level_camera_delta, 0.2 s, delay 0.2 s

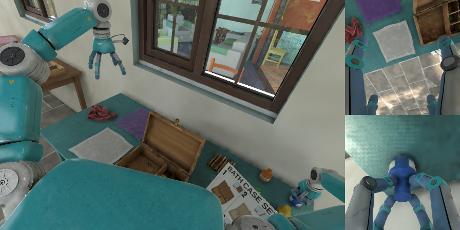R 696 743 402, 22 96 14, 22 -19 96, 31, tips 0 -22 123, 23 0 123, 0 23 123, -25 0 123. L -243 305 666, 0 100 0, 98 0 -20, 126, tips 0 73 123, 73 0 123, 0 -73 123, -73 0 123. Base. Camera 811, 6 61 79, 100 -10 0

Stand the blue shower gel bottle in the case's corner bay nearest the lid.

R500500500500500500477t500505500i495500500m500492500r507500500 L500500500 B500500500
